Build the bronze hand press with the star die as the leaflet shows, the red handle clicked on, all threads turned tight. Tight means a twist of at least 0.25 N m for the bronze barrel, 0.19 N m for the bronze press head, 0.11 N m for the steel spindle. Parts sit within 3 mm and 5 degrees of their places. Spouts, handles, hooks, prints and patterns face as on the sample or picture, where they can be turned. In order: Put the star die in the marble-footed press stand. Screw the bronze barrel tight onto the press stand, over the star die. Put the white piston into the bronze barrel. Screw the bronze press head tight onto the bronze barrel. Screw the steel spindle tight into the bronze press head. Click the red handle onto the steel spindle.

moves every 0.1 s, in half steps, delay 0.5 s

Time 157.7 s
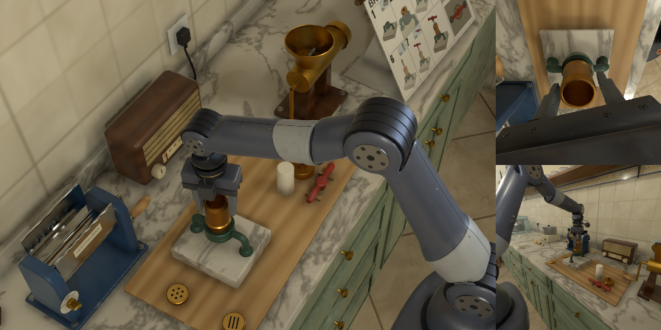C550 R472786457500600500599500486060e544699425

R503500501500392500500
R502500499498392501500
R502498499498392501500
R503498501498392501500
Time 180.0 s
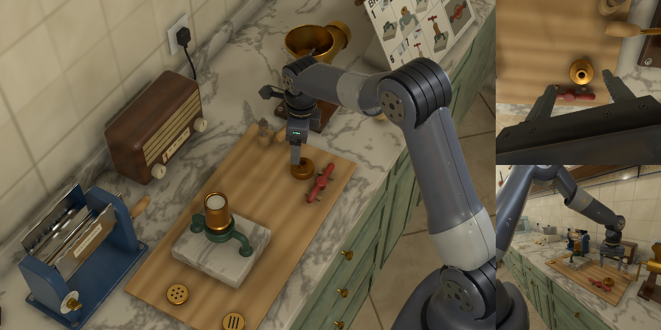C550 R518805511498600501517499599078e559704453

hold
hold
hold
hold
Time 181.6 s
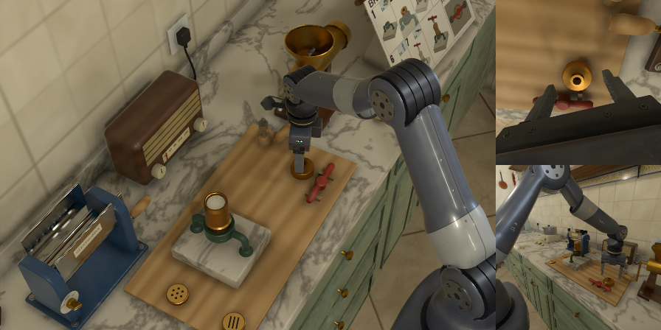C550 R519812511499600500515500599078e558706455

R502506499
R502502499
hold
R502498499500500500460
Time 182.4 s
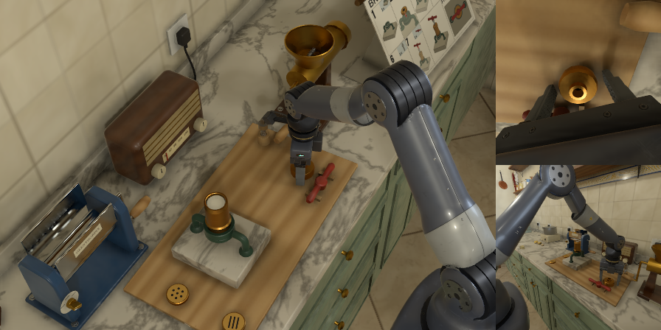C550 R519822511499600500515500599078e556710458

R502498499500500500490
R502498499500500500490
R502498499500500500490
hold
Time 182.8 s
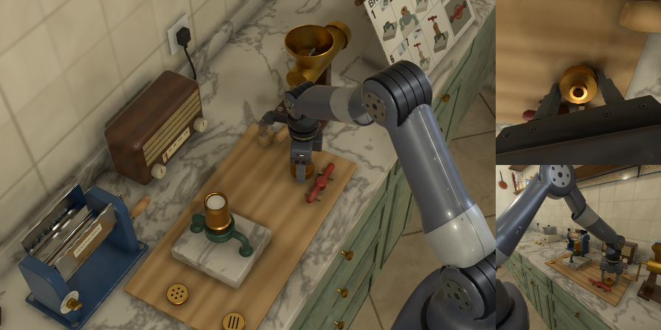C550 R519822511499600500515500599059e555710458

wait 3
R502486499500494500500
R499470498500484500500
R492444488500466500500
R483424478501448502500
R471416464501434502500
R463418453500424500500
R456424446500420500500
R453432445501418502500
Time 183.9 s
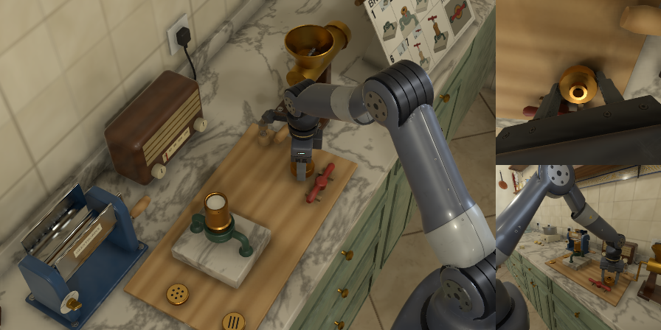C550 R519818511499600500506500600058e557707455

R453440445501418502500
R454444444500420500500
R453446442500420500500
R452448441500418500500
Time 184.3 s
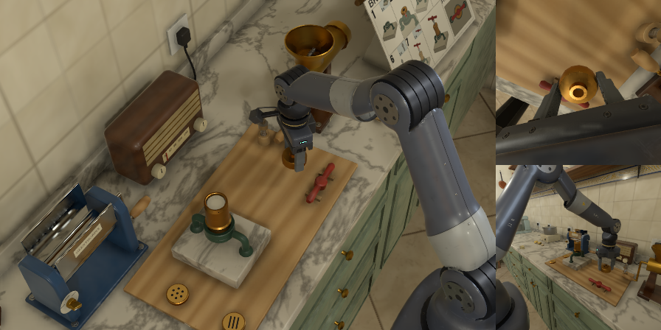C550 R513802504499600500462500593058e558701447

R452452441498420501500
R449454440498420501500
R446454435500418500500
R444458432500420500500
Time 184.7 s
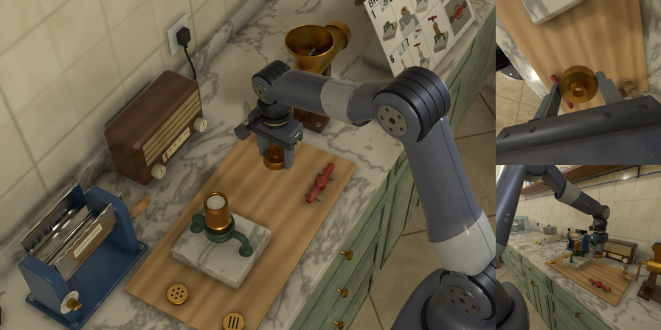C550 R502789491499600501415499553058e557696438

R441466429499422503500
R441476429499426503500
R451494439500440500500
R462512456500456500500
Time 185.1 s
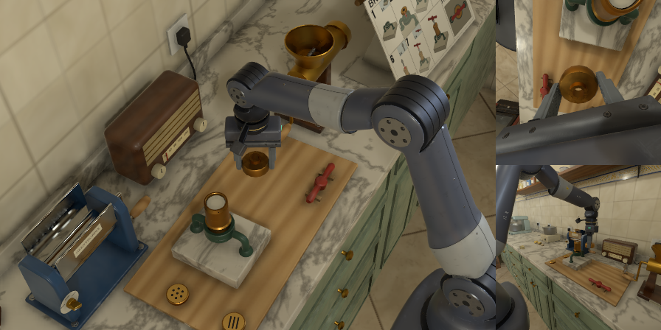C550 R489777477500600501401500487058e554694429

R480520475498470501500
R493518490498484501500
R502510499500494500500
R503502501500498500500
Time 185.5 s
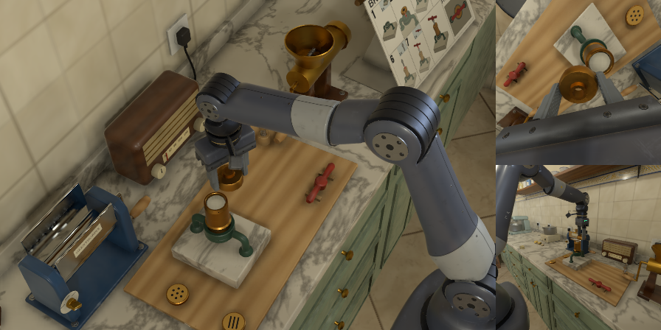C550 R478771463499600501421500439058e551695425

hold
hold
hold
hold
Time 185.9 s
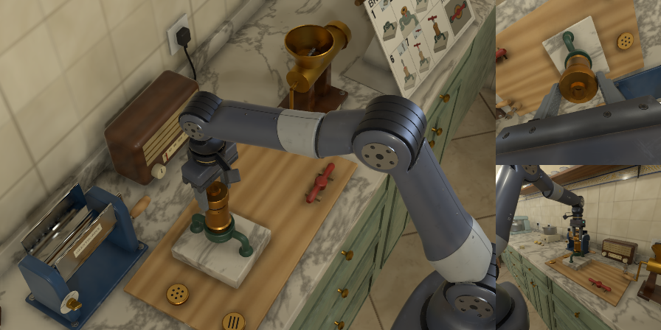C550 R472775456499600500438500422058e547697424

R506496501
hold
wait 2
R502504499
R500512500
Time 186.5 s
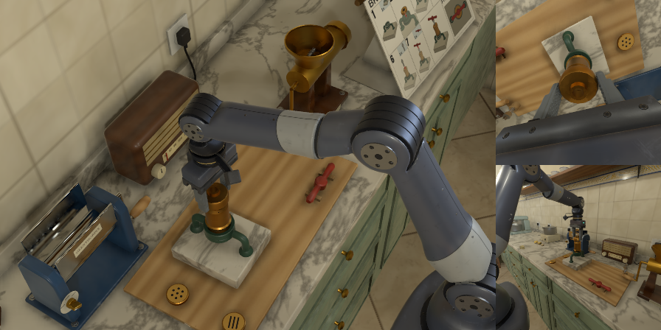C550 R472776457500600500439500421058e546697424

R501512502
R503508501
hold
R503500501
hold
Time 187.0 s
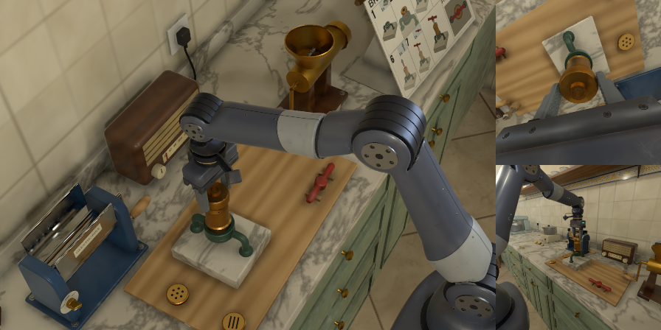C550 R472777457500600500439500421058e546697424

hold
R503500501500524500500
R503500501500554500500
R503500501500580500500
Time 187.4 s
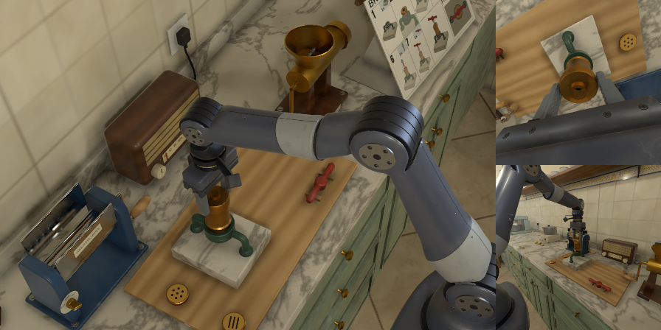C550 R472779457500600500439500421058e546697424

R503500501500598500500
R503500501500608500500
R503500501500606500500
R503500501500608500500
R503500501500608500500
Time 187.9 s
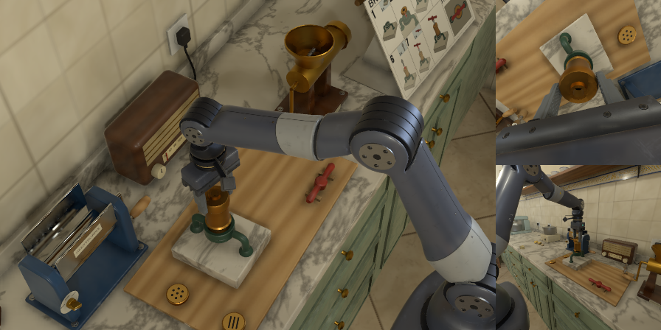C550 R472779457500600500424500435058e546697424

R503500501499608498500
R503500501499610498500
R504500499499608498500
R504500499499608498500
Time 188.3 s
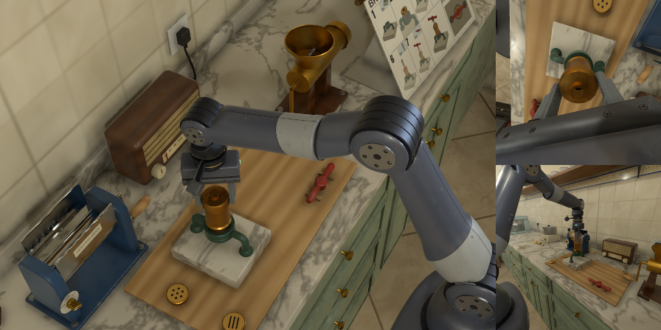C550 R472779457499600500400499506058e546697424

R504500499499608498500
R504500499499608498500
R504498499499608498500
R504498499499606498500
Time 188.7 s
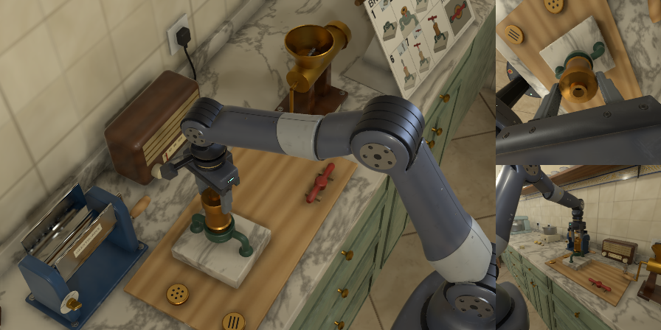C550 R472779457499600500437499577058e546697424

R504498499499608498500
R504498499497610499500
R504498499497608499500
R503498498497608499500
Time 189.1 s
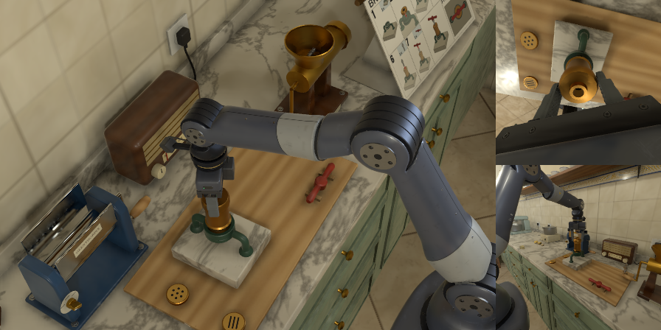C550 R472779457498600501514499599058e546697424

R503498498499610498500
R503498498500610500500
R503498498500608500500
R503498498500606500500
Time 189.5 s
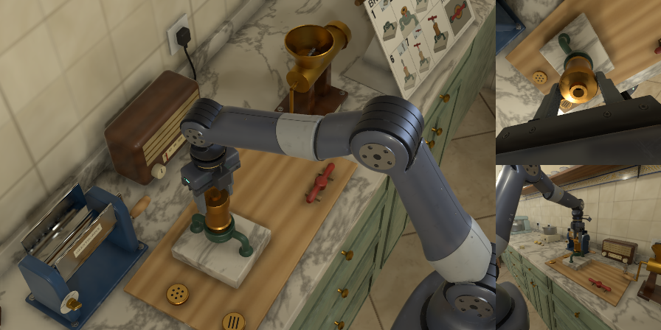C550 R472779457499600501582500558058e546697424

R503498498499608498500
R502498499499610498500
R502498499499608498500
R502498499499604498500
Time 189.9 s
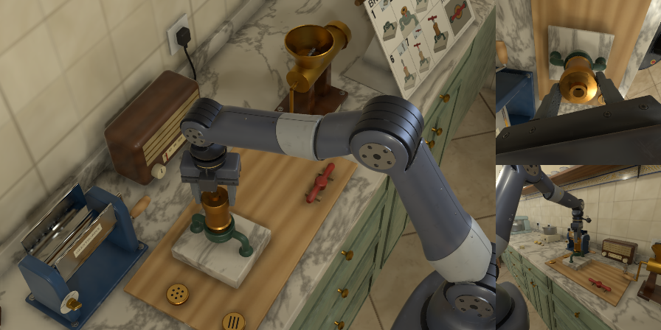C550 R472779457499600501595501469058e546697424

R502498499499586498500
R502498499499566498500
R502498499500536500500
R502498499498512501500
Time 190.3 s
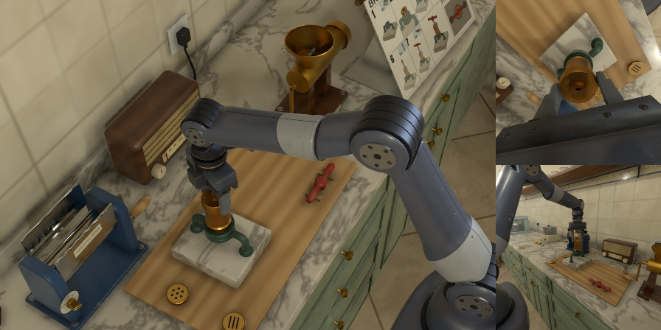C550 R472779457499600501551501414058e546697424

hold
hold
R502500499500500500511
hold
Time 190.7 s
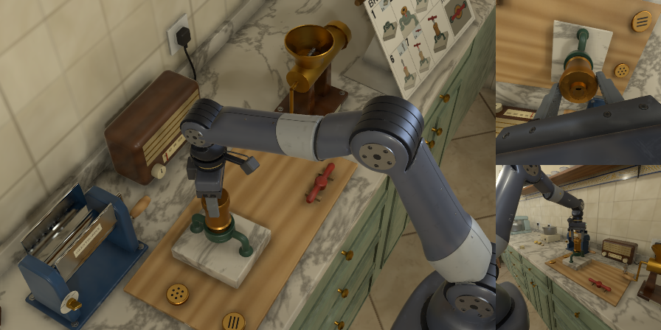C550 R472779457499600501489501401058e546697424

hold
R503498501498500501500
R503498501498486501500
R503498501500462500500
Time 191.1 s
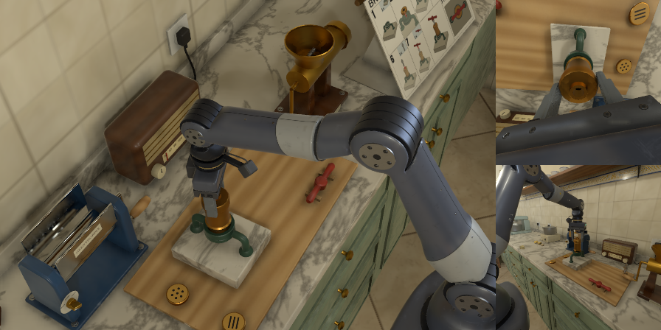C550 R472779457499600501483501401058e546697424

R503498501500436500500
R503498501500412500500
R503498501498396501500
R503498501498392501500
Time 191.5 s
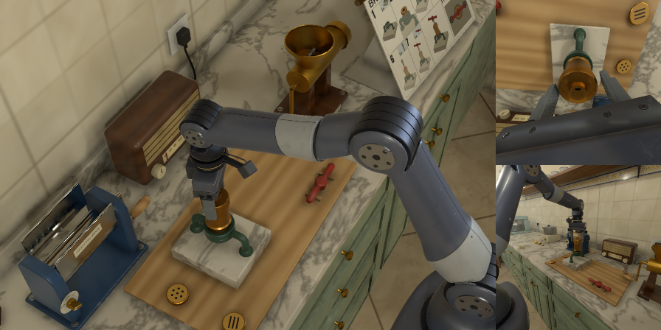C550 R472779457499600501483501401069e546697424

R503500501501392502500
R503500501501392502500
R502498499500392500500
R503498501498392501500
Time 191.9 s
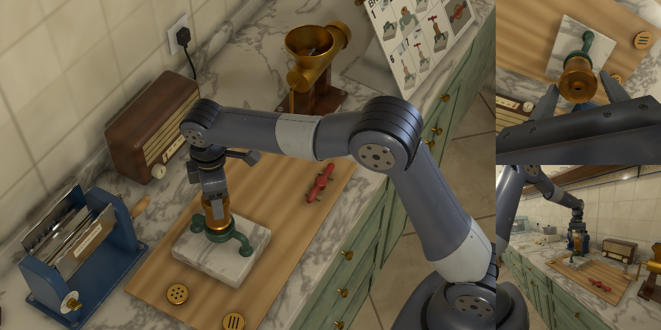C550 R472779457500600501528501404069e546697424

R503498501498392501500
R503498501500392500500
R502498499500392500500
R502500499500390500500
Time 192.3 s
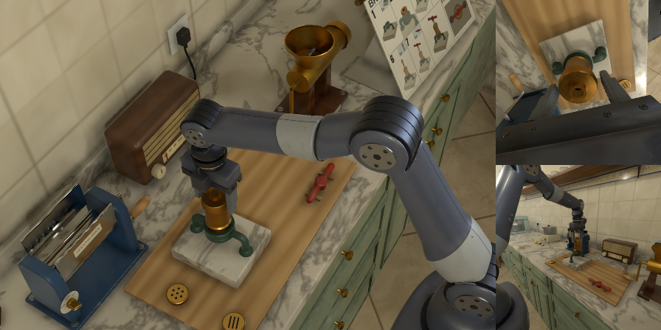C550 R472779457499600501590501456069e546697424

R503500501500392500500
R503498501500392500500
R503498501498394501500
R503498501498392501500
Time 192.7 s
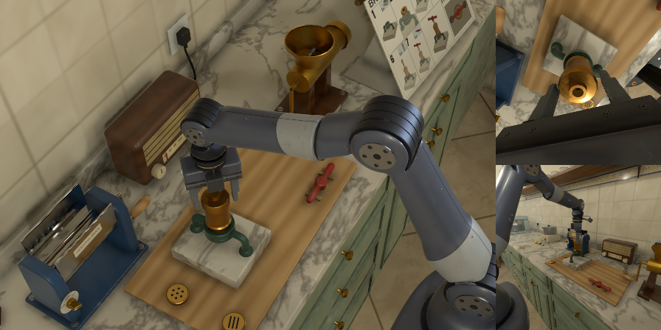C550 R472779457499600500594501535069e546697424

R503498501501392502500
R503498501501392502500
R502498499500392500500
R502500499500392500500
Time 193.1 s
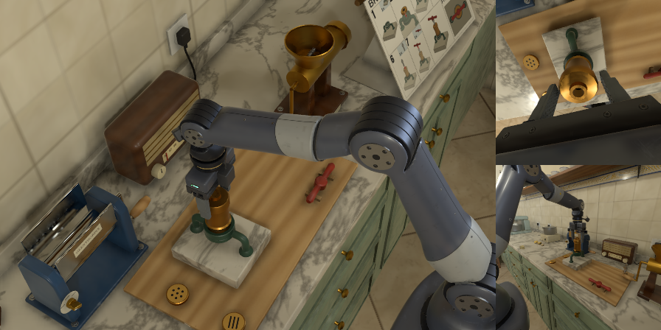C550 R472779457500600501528500596069e546697424

R503498501498392501500
R503498501498392501500
R503498501500392500500
R503498501501392502500
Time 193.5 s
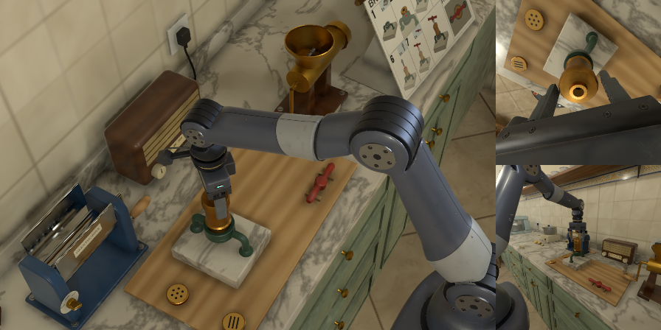C550 R472779457499600501449499586069e546697424

R503498501501392502500
R503498501500392500500
R502500499500404500500
R502500499498422501500
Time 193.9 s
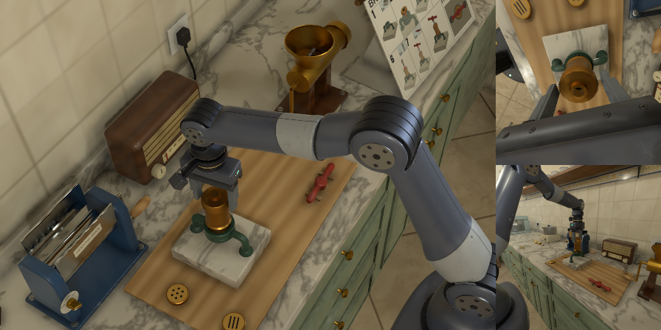C550 R472779457499600500402499521069e546697424

R503498501498448501500
hold
R503498501500496500500
hold
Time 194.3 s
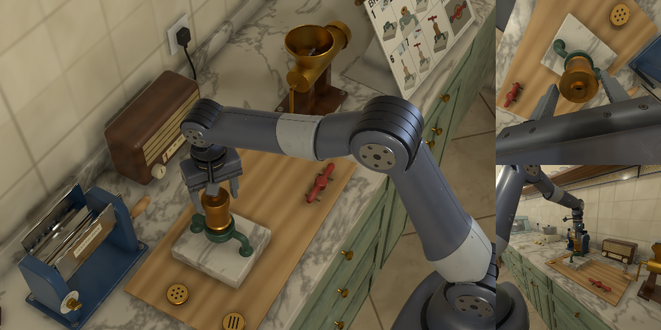C550 R472779457500600501417500444069e546697424

R502498499500500500460
R502498499500500500460
R503498501500502500460
R503498501501502502460
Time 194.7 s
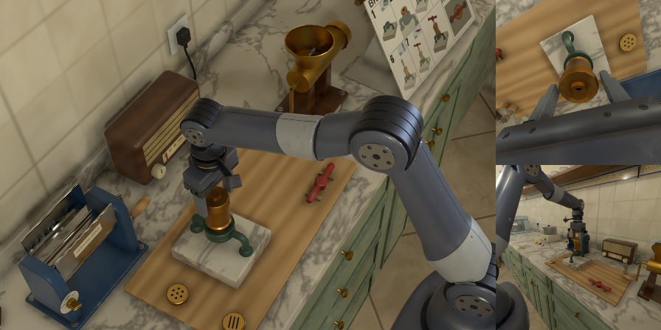C550 R472779457499600500439500421069e546697424

R503498501501500502490
R503498501500500500490
R503500501500514500490
R503500501500538500500
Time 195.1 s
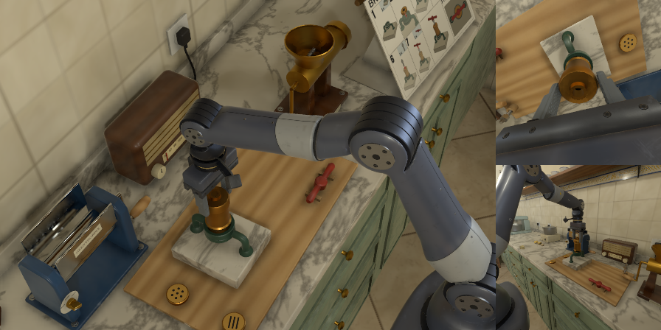C550 R472779457500600500439500421058e545697424

R503500501500564500500
R503500501500588500500
R503500501500604500500
R503500501500608500500
